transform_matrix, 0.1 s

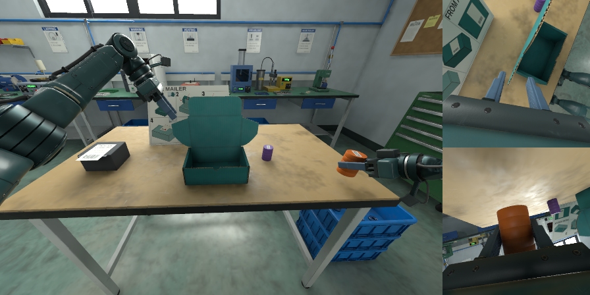R 501 -447 928, 81 33 -49, -34 94 7, 52. L 628 142 1067, 11 -49 -87, -98 -22 0, 40. Base. Head -3 30. Camera 120 -4 1220, 87 -4 -50, -4 -100 0
right matrix: -0.483 -0.336 0.809 0.501 -0.107 0.939 0.327 -0.447 -0.869 0.071 -0.489 0.928; gripper: 0.052
left matrix: 0.193 -0.975 0.110 0.628 -0.845 -0.222 -0.486 0.142 0.498 0.001 -0.867 1.067; gripper: 0.040
base: 0.000 0.000 0.000
head: -0.044 0.522

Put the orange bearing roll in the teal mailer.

right matrix: -0.498 -0.297 0.815 0.502 0.146 0.898 0.416 -0.420 -0.855 0.326 -0.403 0.960; gripper: 0.040
left matrix: 0.193 -0.975 0.110 0.628 -0.845 -0.222 -0.486 0.143 0.499 0.001 -0.867 1.067
head: -0.046 0.522
